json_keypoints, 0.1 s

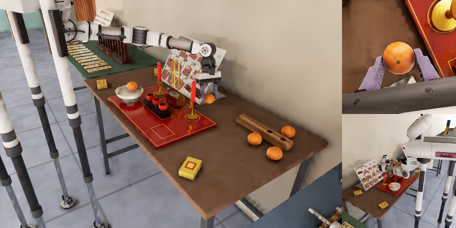R 599 -576 77, -15 -21 -97, -82 57 0, 53. Base. Camera -406 -1113 631, 69 53 -50, 61 -79 1
{"arm": {"points": [617.3, -550.3, 193.3, 629.1, -596.4, 77.3, 569.7, -554.8, 77.4]}, "base": [0.0, 0.0, 0.000]}

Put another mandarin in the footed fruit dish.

{"arm": {"points": [617.5, -551.6, 247.3, 626.1, -597.1, 131.3, 571.0, -555.0, 131.4]}, "base": [0.0, -0.2, 0.000]}
